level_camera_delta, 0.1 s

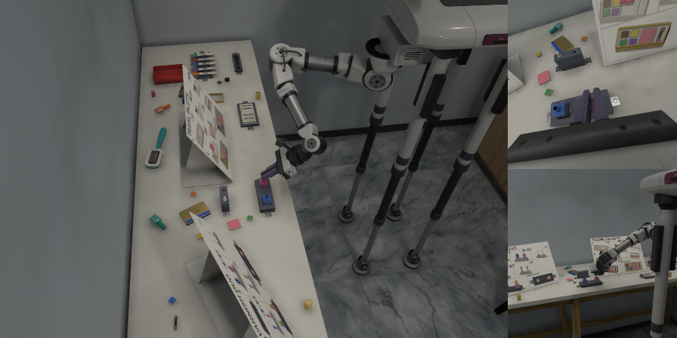R 52 1193 1064, -77 64 -7, -10 0 100, 6. Base. Camera 1271, 1 74 68, 100 -1 0

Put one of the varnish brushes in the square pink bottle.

R500504500500500500494 B500500500
